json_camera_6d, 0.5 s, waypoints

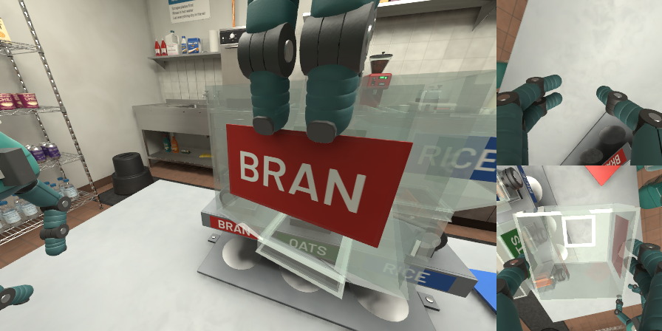R 53 -46 113, 0 92 38, -57 31 -76, 105, tips 0 -62 147, 12 60 147, -12 60 147. L -240 110 196, 0 92 39, -13 -39 91, 39, tips 0 29 145, 12 -28 147, -12 -28 147. Base. Head 0 23. Camera 341, 0 -92 -39
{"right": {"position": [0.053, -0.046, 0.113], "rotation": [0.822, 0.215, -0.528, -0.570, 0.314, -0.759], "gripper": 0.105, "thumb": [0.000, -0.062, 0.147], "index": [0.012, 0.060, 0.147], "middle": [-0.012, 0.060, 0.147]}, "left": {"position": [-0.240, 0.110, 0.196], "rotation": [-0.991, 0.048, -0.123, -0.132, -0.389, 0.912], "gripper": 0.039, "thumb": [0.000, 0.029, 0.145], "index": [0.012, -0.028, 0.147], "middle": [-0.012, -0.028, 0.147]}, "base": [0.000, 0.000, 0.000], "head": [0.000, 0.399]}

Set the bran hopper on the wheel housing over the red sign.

{"right": {"position": [-0.047, -0.091, 0.192], "rotation": [0.885, 0.186, -0.428, -0.466, 0.345, -0.814], "gripper": 0.091, "thumb": [0.000, -0.046, 0.148], "index": [0.012, 0.046, 0.149], "middle": [-0.012, 0.047, 0.149]}, "left": {"position": [-0.240, 0.110, 0.197], "rotation": [-0.991, 0.049, -0.123, -0.132, -0.389, 0.912], "gripper": 0.039, "thumb": [0.000, 0.029, 0.146], "index": [0.012, -0.028, 0.147], "middle": [-0.012, -0.028, 0.147]}, "base": [0.000, 0.000, 0.000], "head": [0.000, 0.399]}
